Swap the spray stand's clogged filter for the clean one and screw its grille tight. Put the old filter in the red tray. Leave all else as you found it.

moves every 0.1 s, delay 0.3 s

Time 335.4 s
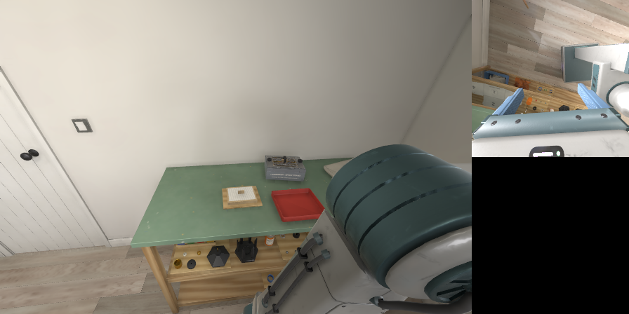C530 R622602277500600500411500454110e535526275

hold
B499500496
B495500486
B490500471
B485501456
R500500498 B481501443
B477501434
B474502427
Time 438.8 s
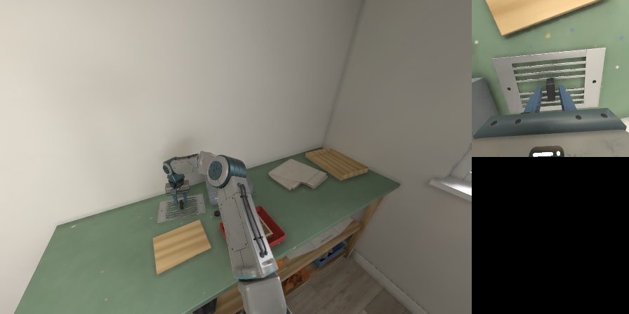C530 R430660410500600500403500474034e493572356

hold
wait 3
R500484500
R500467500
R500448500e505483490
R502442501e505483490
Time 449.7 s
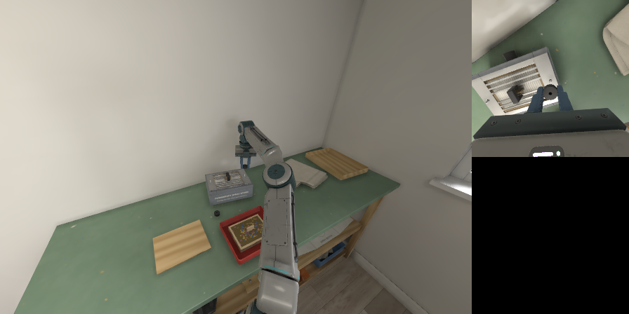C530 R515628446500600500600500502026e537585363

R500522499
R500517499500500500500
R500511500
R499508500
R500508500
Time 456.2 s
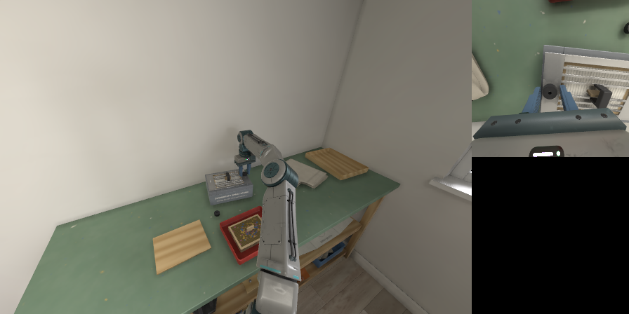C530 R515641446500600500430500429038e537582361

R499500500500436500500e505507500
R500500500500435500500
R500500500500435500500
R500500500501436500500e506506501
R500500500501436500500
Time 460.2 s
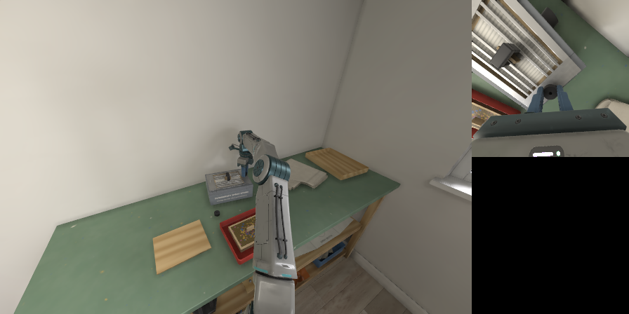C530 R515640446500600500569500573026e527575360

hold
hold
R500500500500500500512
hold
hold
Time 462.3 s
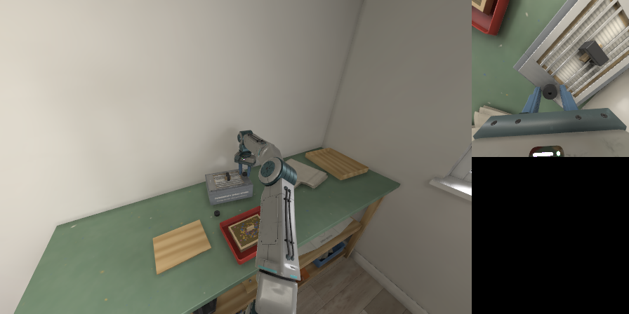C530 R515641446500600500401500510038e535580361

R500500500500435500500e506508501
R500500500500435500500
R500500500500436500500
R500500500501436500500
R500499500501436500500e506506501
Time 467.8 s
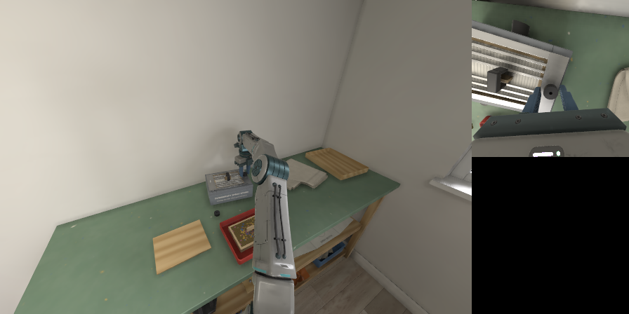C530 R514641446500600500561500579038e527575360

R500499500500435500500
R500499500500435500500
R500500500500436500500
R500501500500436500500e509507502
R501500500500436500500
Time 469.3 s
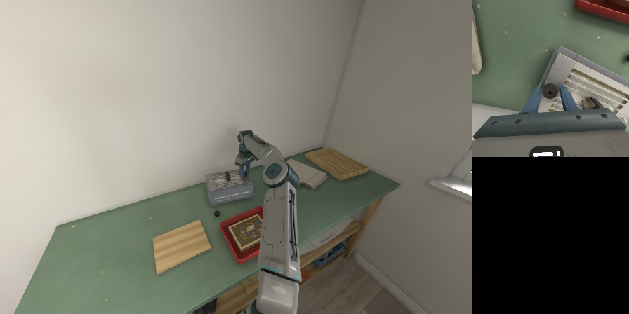C530 R515641446500600499457499410038e538583362

R501500500500436500500
R500500500500435500500
R499500500500435500500e504507501
R500500500501436500500
R501500500500446500500
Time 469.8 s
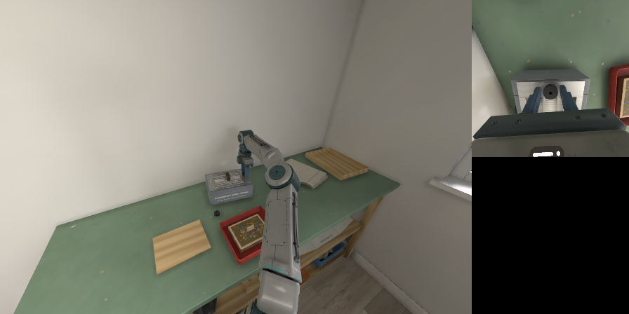C530 R515641446500600500554500416038e539586362

R500500500500463500500
R499500500500481500479
hold
R500500500500498500500
hold
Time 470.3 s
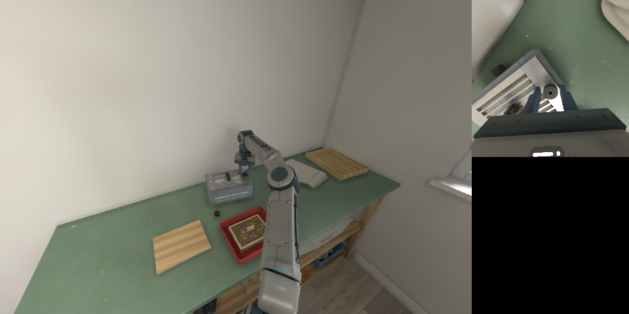C530 R515641446500600500598500479032e540588363

R500500500500513500500
R500500500500536500500e501499498
R500500500500553500500
R500500500500559500500
R499500500500561500500e498496499
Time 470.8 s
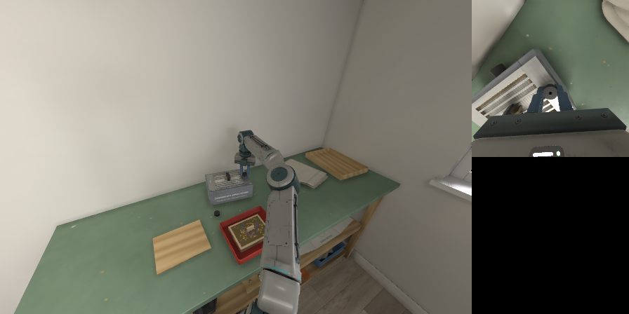C530 R515641446500600500592500460026e540587363

R499500500500561500500
R499500500500561500500
R499500500500560500500
R499500500500561500500
R499500500500561500500e496495500
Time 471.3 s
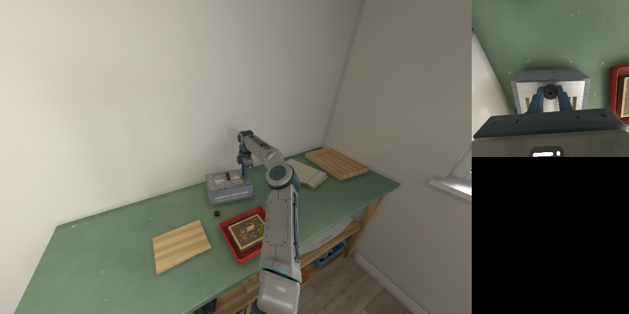C530 R515641446500600500511500401026e539585362

R499500500500561500500
R499500500500560500500
R499500500499560500500e495498500
R499500500499561500500
R500500500500561500500
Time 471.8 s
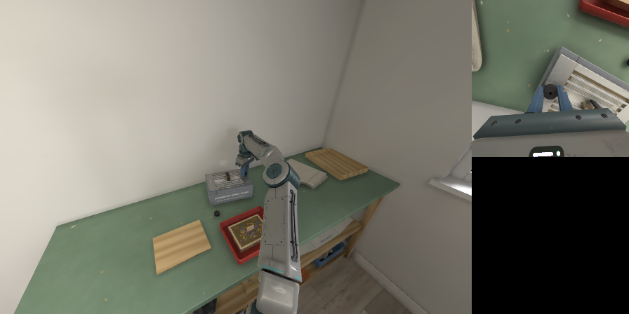C530 R515641446500600500419500441026e537582361

R500500500500561500500
R500500500500561500500
R499500500500561500500e494496500
R499500500500561500500
R499500500500560500500
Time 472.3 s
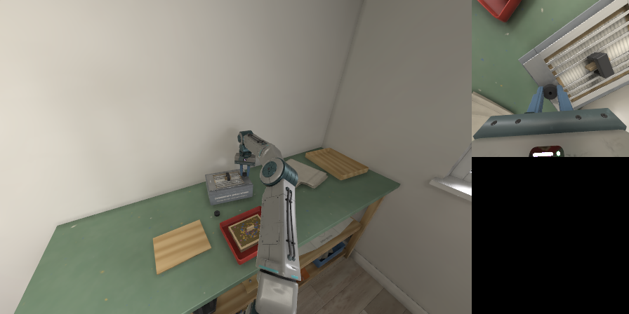C530 R515641446500600500414500551026e534579361

R500500500500560500500
R500500500500561500500e494497500
R500500500500561500500
R500500500500561500500
R500500500500561500500
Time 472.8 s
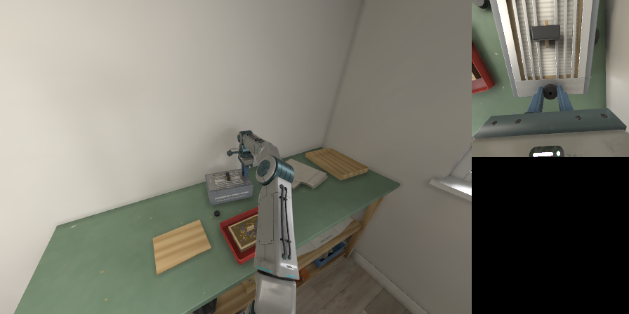C530 R515641446500600500491500600026e531576360

R500500500500561500500e494497500
R500500500500548500500
R500500500500525500500
hold
hold
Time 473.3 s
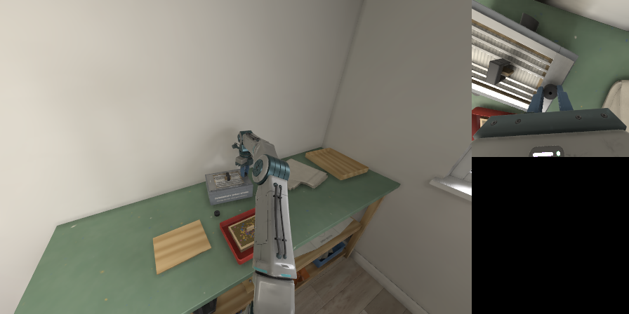C530 R515641446500600500582500557026e527575360

R500500500500500500512
hold
hold
hold
R500500499500496500500
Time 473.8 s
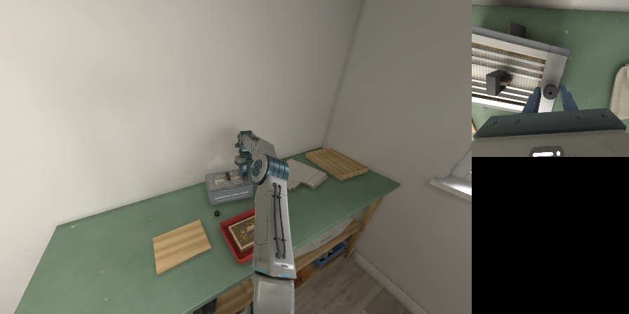C530 R515641446500600500583500555038e527575360

R500500499500477500500
R500500500500456500500
R500500500500443500500
R500500500500440500500
R500499500500440500500e510506502
R500500500500440500500
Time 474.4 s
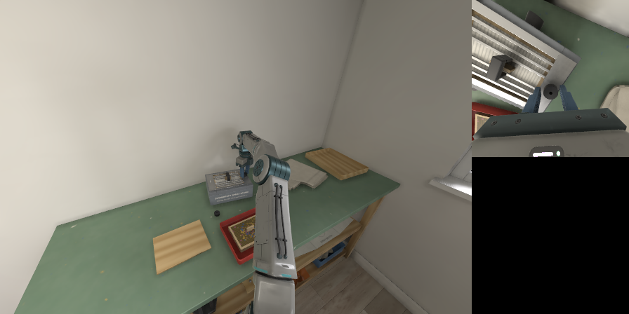C530 R515641446500600500546500589038e528575360

R501500500500440500500
R500500500500440500500
R500500500500440500500
R500500500500440500500e508507502
R500500500500440500500
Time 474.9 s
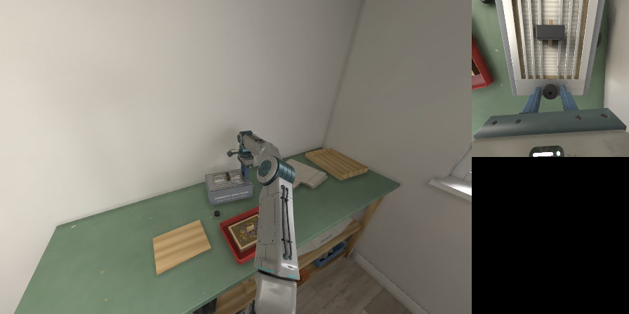C530 R515641446500600500438500578038e533578360

R500500500500440500500
R500500500500440500500
R499500500500440500500
R500500500500440500500e506508502
R500500500500440500500
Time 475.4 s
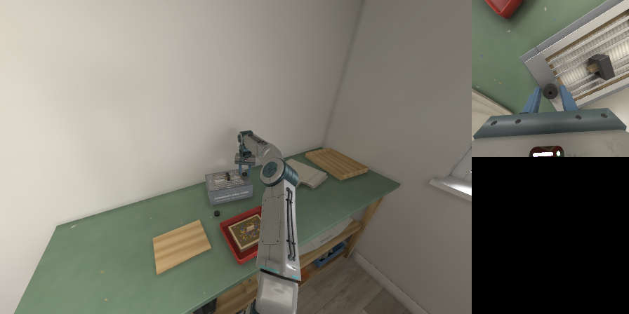C530 R515641446500600500400500496038e536580361

R501500500500440500500
R500500500500440500500
R499500500500440500500e504507502
R500500500501440500500
R500500500501440500500
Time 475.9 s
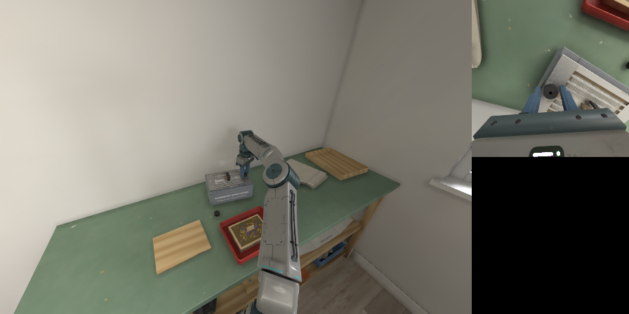C530 R515641446500600500454500411038e538583362

R500500499500443500500
R500500500500457500500e503506502
R500500500500474500479
R501500500500488500500
hold
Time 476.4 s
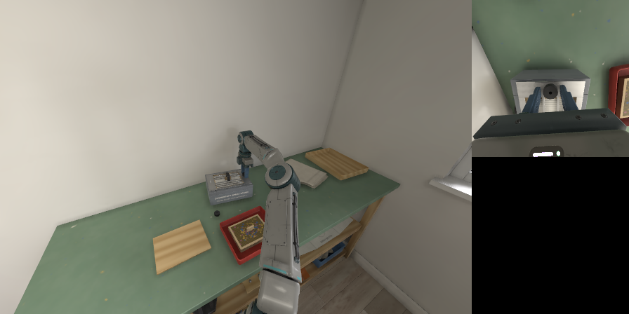C530 R515641446500600500550500413038e540586362

R499500500
R499500500500505500500
R499500500500525500500
R499500500500548500500
R499500500500561500500e497495499
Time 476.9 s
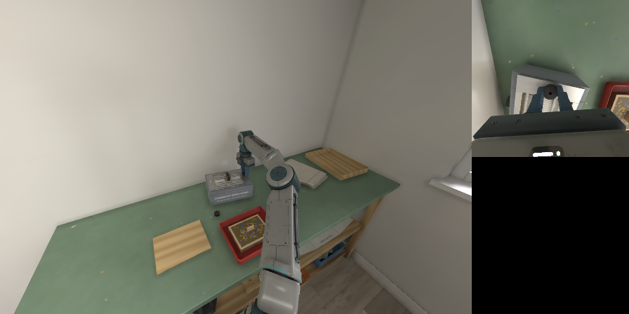C530 R515641446500600500554500416026e540587363

R499500500500563500500
R499500500500564500500
R499500500500564500500
R499500500499564500500e495497500
R499500500499564500500
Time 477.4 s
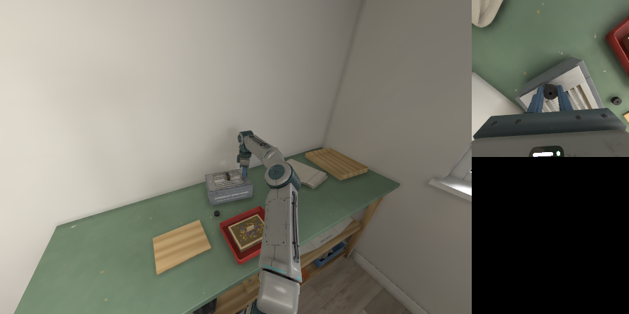C530 R515641446500600500461500408026e538583362

R500500501499564500500
R500500501499564500500
R500500501500564500500e494496499
R499500501500564500500
R499500501500564500500
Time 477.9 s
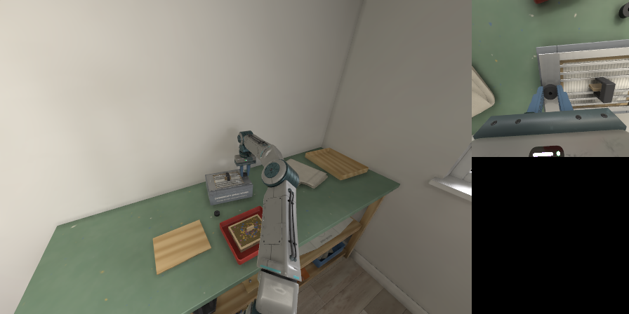C530 R515641446500600500400500494026e535581361

R500500501500564500500
R500500500500564500500e496495499
R500500500500563500500
R500500500499558500500
R500500500499551500500
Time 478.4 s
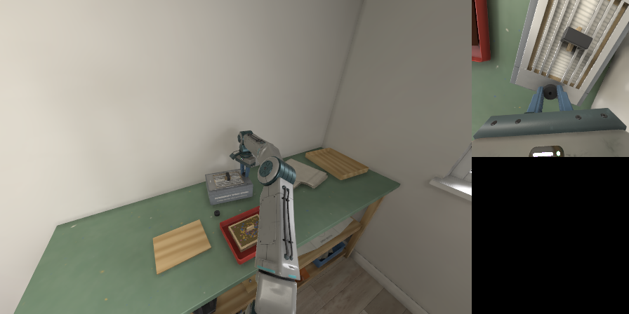C530 R515641446500600500450500587026e532578360

R500500500500544500500
R500500500500539500500
R500500500500533500500
R500500500500527500500e499500500
R500500500500517500500
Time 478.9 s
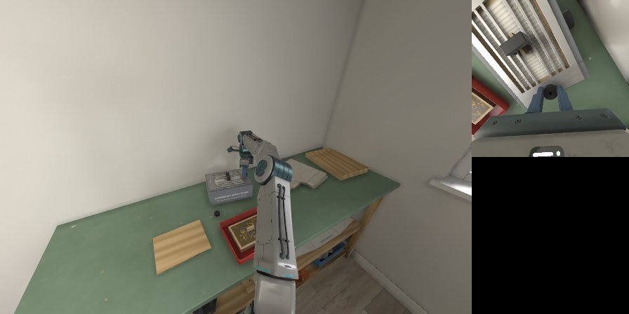C530 R515641446500600500535500594027e529576360

hold
hold
hold
R500500499500501500514
hold
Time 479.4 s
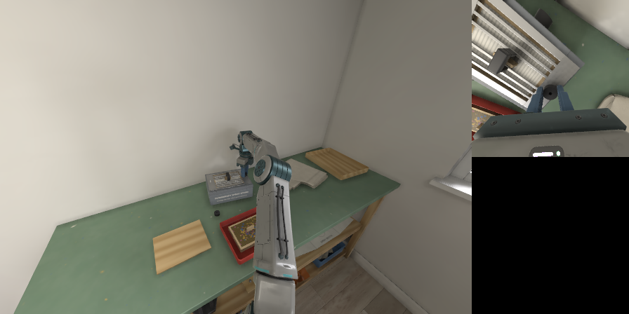C530 R515641447500600500552500586028e529576360

hold
hold
R500494500500499500500
R500483500500497500500
R497472496500487500500
R492465489500470500503
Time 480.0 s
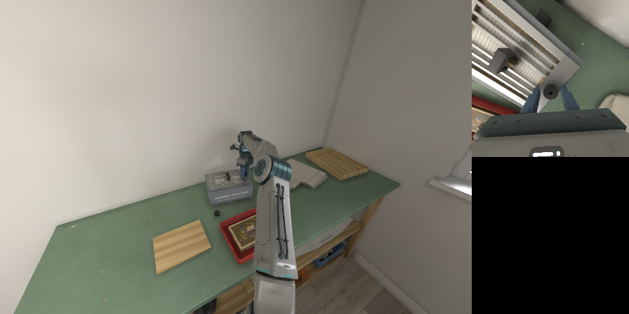C530 R515640446500600500552500585042e529575360

R484470478500456500500
R475483465500451500500e511466476
R468496456500451500500e514465472
R466499452500452500500e512468473
R466499452500452500500e509473475
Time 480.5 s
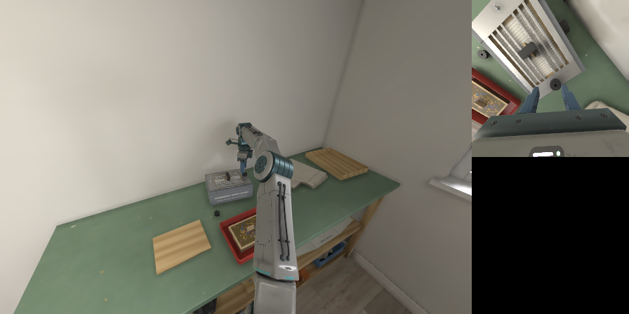C530 R509628438500600500501500600045e530565353

R466499452499452500500e507478477
R467501453499451500500e506482480
R467502453499451500500e506486483
R468510456500451500500e507492489
R471522460500450500500
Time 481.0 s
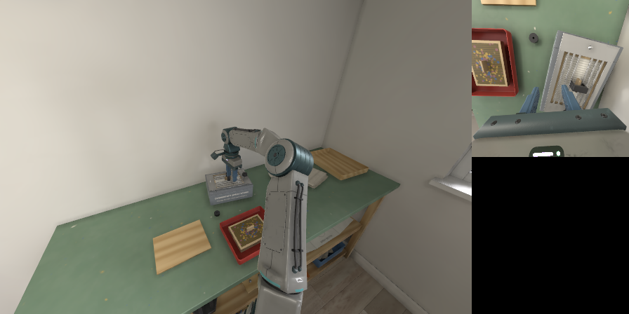C530 R493628417500600500432500573045e534552340

R478536469499454500500
R487547481499462500500
R493549492499472501500e508523521
R498542497500481501500e508522519
R499528499500488501500
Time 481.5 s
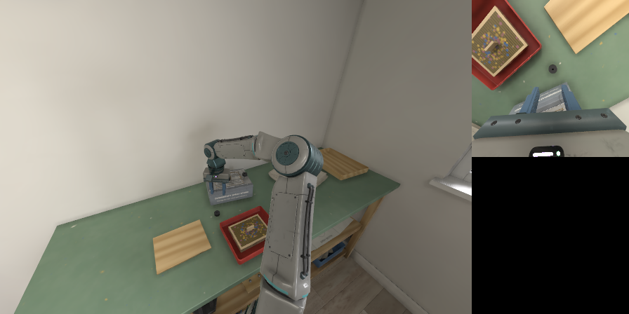C530 R479638398501600500400501498045e537552340

hold
R500503500
hold
hold
hold
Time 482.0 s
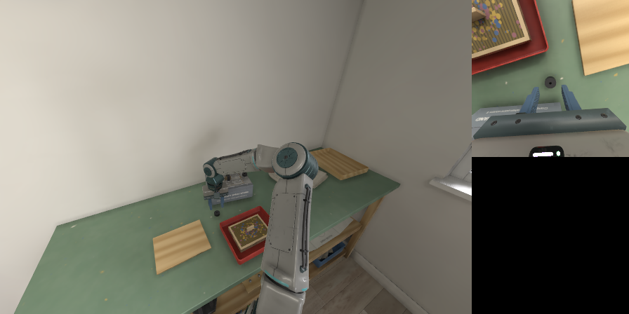C530 R478653397500600500404500473045e540559345

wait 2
R500509500500500500497
R500518500
R499524500
R499523500
R500519499
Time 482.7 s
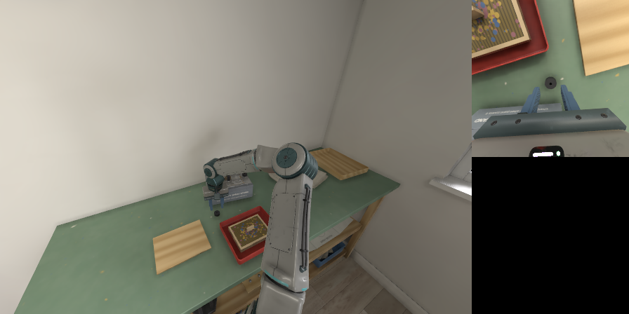C530 R478658397500600500404500473042e539560347

R500514500
R500507500
hold
hold
R500500500500500500475
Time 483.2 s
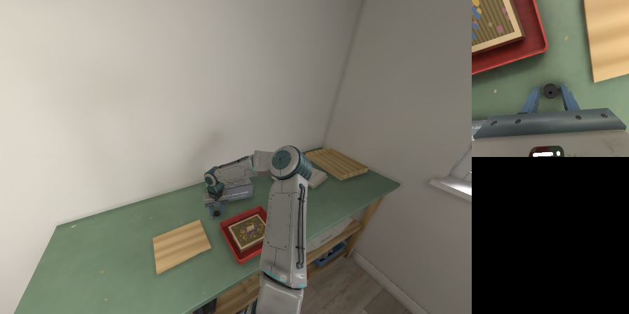C530 R478665397500600500404500473042e538563350

hold
hold
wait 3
R500489500e503497497
R500477500500498500500e504492493
R501466500500487500500e507491490
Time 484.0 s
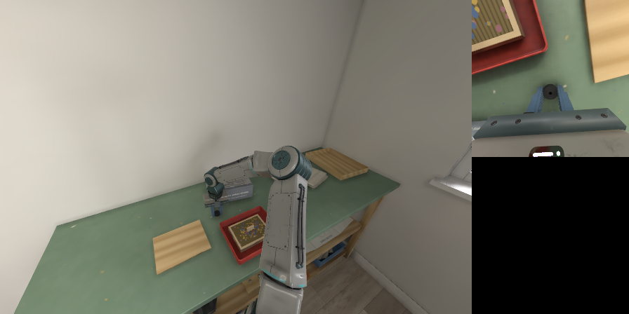C530 R478665397500600500404500473027e538563350

R500463500500472500500e510493491
R500457500500457500500e514497492
R500453501500447499500e515499494
R500454502500443499500e513504498
R498458506500441500500e509508503
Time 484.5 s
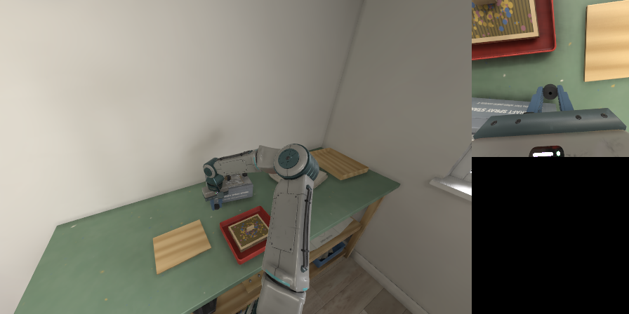C530 R478649397499600500418499442027e542560346

R497465512500441500500e505513509
R495471517500441500500e499518515
R492479522500441500500e493522520
R490486527500441500500e487524522
R490492532501441500500e481526524
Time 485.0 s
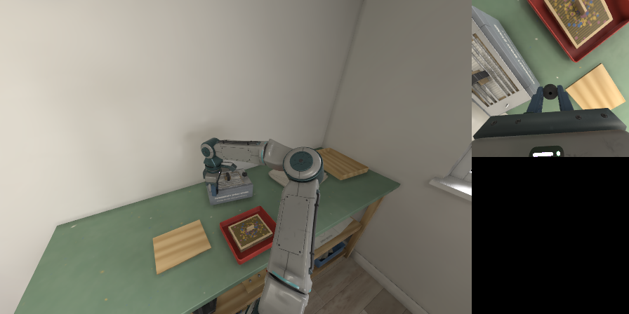C530 R476628402500600500516500401027e546564348

R489496536501441500500e477527523
R488499538501441500500e472526522
R487500539501441500500e466524520
R487501538501441500500e463522517
R488502537501443500500e461520513
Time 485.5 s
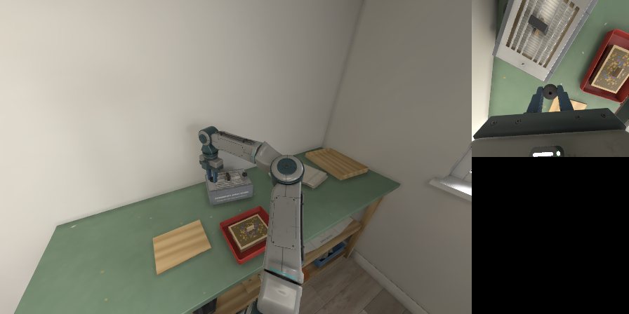C530 R471625419500600499593500463027e537578359

R490508529501456500500e468516509
R494513519501471500500e481513506
R497510509501486500500e493508503
R499503503501495500500
R499500500
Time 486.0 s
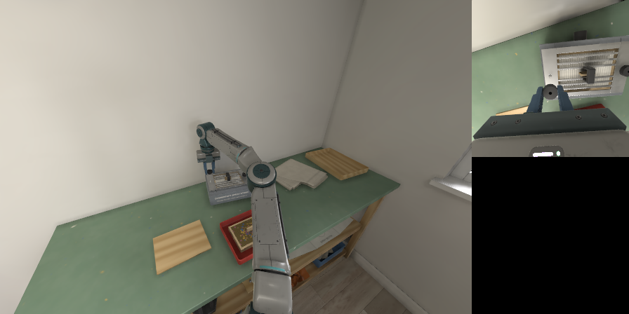C530 R467628432500600499594500534027e520587366

hold
hold
hold
hold
hold
hold
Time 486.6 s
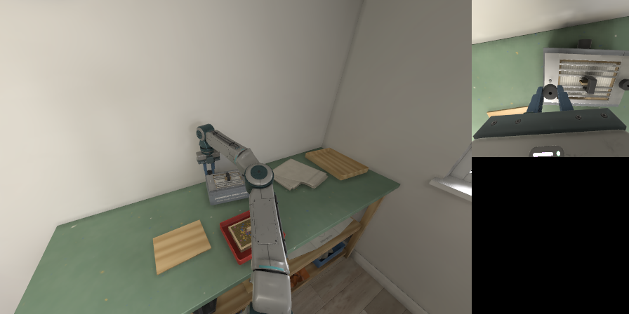C530 R466629433500600500592500538027e520588366

R500509499
R500518499
R501524499
R501521499
R501517499
R500511499
R499509500
R500508500
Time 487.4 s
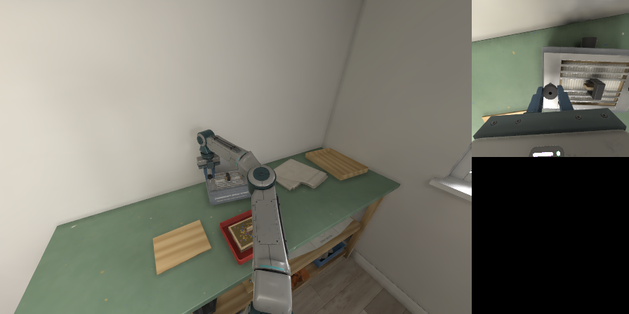C530 R467638433500600500592500538027e523591367

hold
R500502499
hold
hold
R500501499500524500500e501502500
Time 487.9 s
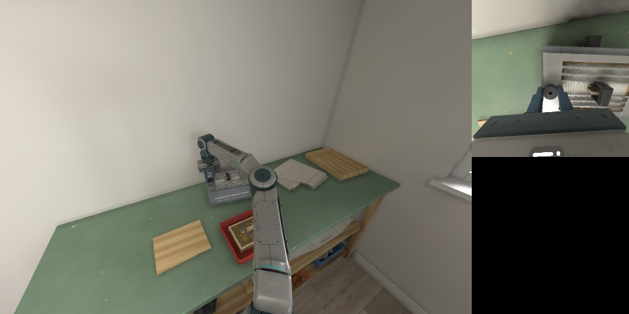C530 R466641433500600500592500538027e524592367

R500500499500548500500
R500500499499562501500
R500500499499563501500e500495499
R500500499499563500500
R500500499499563500500
R500500499500563500500e499494498
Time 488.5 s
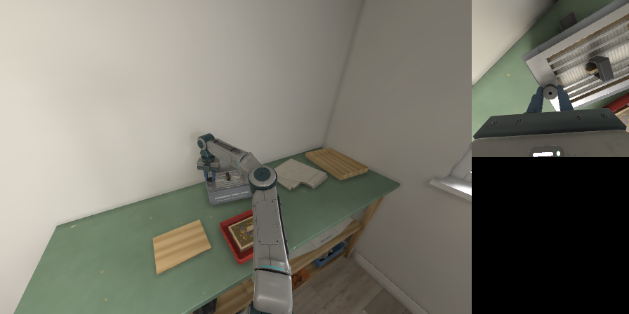C530 R467641433500600500594500466027e524590367

R500500499500563500500
R500501499499563500500
R500501499499563500500e498494498
R500501499500563500500
R500501499499563500500
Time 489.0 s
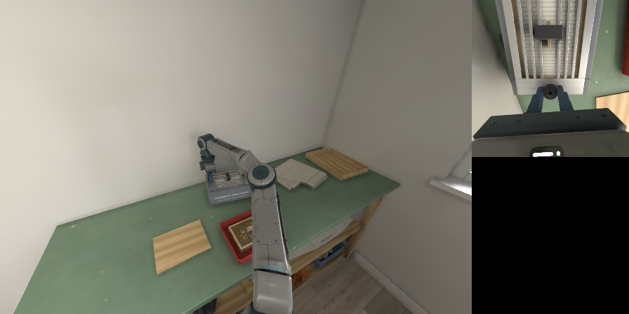C530 R466641433500600500513500401027e523587366

R500501499499563500500e497494497
R500501499499562500500
R500501499499562500500
R500501499499563500500e497493497
R500501499499563500500
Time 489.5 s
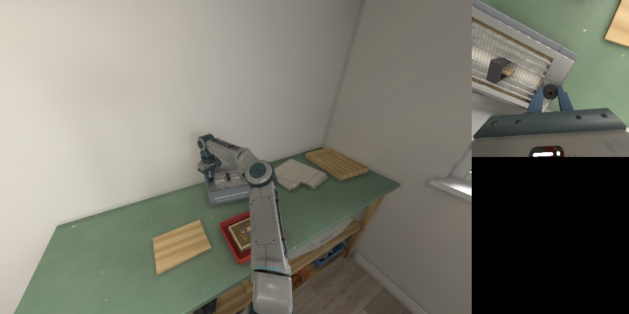C530 R466641433500600500412500452027e521583364

R500501499499563500500e497494497
R500502499500563500500
R500502499500563500500
R500502499499562500500e495493496
R500502499499562500500
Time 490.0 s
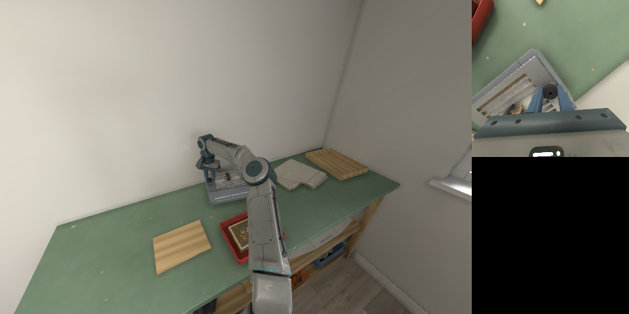C530 R467641433500600500412500547027e519579363

R500502499499563500500e495494496
R500502499500563500500
R500502499500563500500
R500502499499558500500e493494496
R500502499499538500500
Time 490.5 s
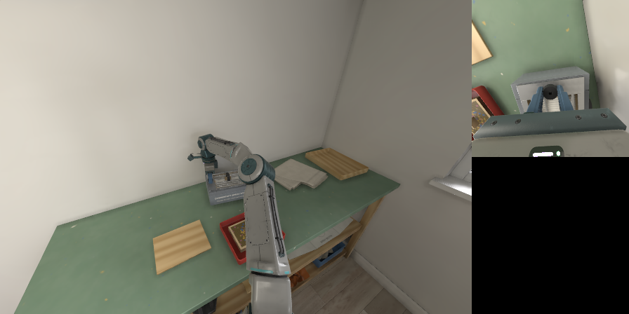C530 R467641433500600500511500599027e516575361

R500502499499516500500
hold
hold
R500502499500500499511
hold
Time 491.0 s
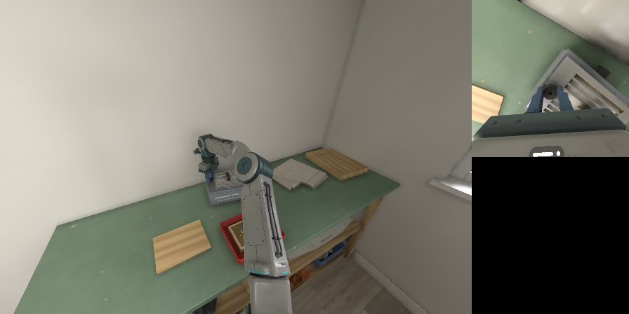C530 R467641433499600500554500584027e514573359

hold
hold
R500500500499495500500
R500499500499474500500
R500498500500452500500e507506504
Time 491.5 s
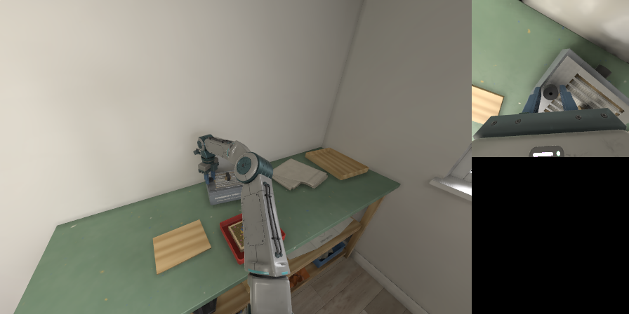C530 R467641433500600500554500584038e514573359

R500498500501439501500
R500499500500436501500
R500500500500435500500e507510505
R500500500500435500500
R501499501500436500500
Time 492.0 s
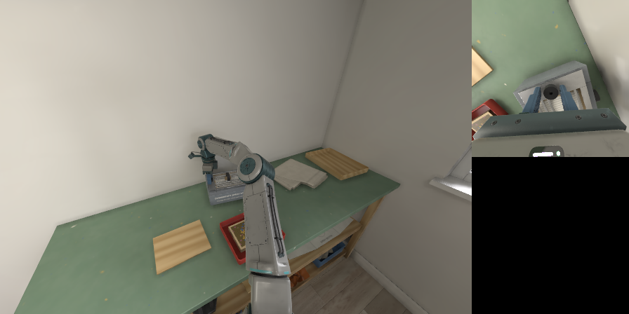C530 R466641433500600500469500595038e517575361

R500499500500436500500e506510505
R499500500500436500500
R501501500500436500500
R500500500500436500500e505509503
R500500500501435500500
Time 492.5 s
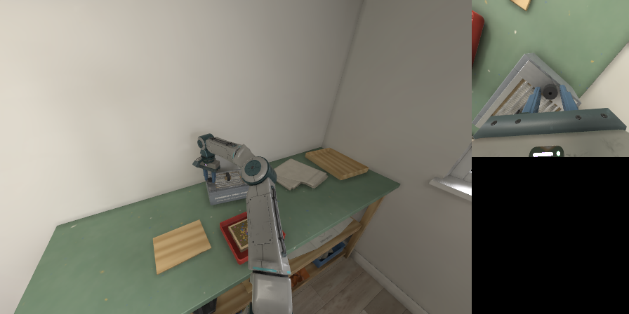C530 R467641433500600500403500524038e520581363

R500500500500435500500
R500499500500436500500e503509503
R499500499500436500500
R501501500501436500500
R501500500501435500500e504508503
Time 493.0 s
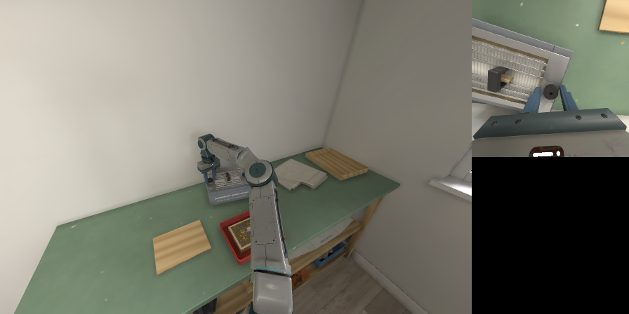C530 R466641433500600500445500417038e522584365

R500500500500435500500
R499500501500436500500
R499499500500436500500e500508503
R500500499501435500500
R501501500501435500500
